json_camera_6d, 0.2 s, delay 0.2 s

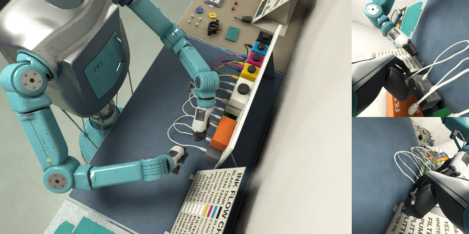R 23 184 1026, 34 56 76, 42 -81 41, 11, tips 18 29 106, 17 65 108, 7 44 74. L 112 69 1024, 33 56 76, 43 -81 41, 1, tips 17 -35 106, 19 -57 107, 7 -45 63. Base. Camera 1088, 6 -43 -90
{"right": {"position": [0.023, 0.184, 1.026], "rotation": [-0.843, -0.179, 0.506, 0.419, -0.809, 0.413], "gripper": 0.011, "thumb": [0.018, 0.029, 0.106], "index": [0.017, 0.065, 0.108], "middle": [0.007, 0.044, 0.074]}, "left": {"position": [0.112, 0.069, 1.024], "rotation": [-0.843, -0.190, 0.503, 0.427, -0.805, 0.411], "gripper": 0.001, "thumb": [0.017, -0.035, 0.106], "index": [0.019, -0.057, 0.107], "middle": [0.007, -0.045, 0.063]}, "base": [0.000, 0.000, 0.000]}

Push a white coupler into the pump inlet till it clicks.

{"right": {"position": [0.022, 0.185, 1.025], "rotation": [-0.844, -0.180, 0.506, 0.420, -0.808, 0.414], "gripper": 0.011, "thumb": [0.018, 0.029, 0.106], "index": [0.018, 0.066, 0.108], "middle": [0.007, 0.044, 0.074]}, "left": {"position": [0.116, 0.070, 1.024], "rotation": [-0.843, -0.188, 0.504, 0.427, -0.805, 0.413], "gripper": 0.000, "thumb": [0.018, -0.041, 0.103], "index": [0.021, -0.049, 0.102], "middle": [0.007, -0.045, 0.062]}, "base": [0.000, 0.000, 0.000]}
